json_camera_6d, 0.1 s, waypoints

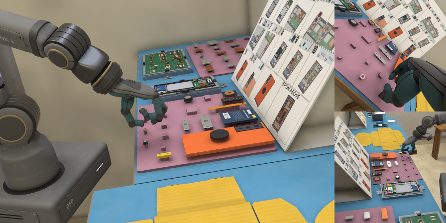R -38 30 733, 18 90 40, 98 -19 -1, 5, tips 15 27 90, 15 52 92, 6 37 62. Base. Camera 352, -14 -91 -39
{"arm": {"position": [-0.038, 0.030, 0.733], "rotation": [-0.066, -0.390, 0.919, 0.981, -0.193, -0.011], "gripper": 0.005, "thumb": [0.015, 0.027, 0.090], "index": [0.015, 0.052, 0.092], "middle": [0.006, 0.037, 0.062]}, "base": [0.000, 0.000, 0.000]}

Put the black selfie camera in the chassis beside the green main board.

{"arm": {"position": [-0.045, 0.043, 0.721], "rotation": [-0.065, -0.387, 0.920, 0.983, -0.181, -0.007], "gripper": 0.005, "thumb": [0.014, 0.027, 0.090], "index": [0.015, 0.052, 0.092], "middle": [0.006, 0.037, 0.062]}, "base": [0.000, 0.001, 0.000]}
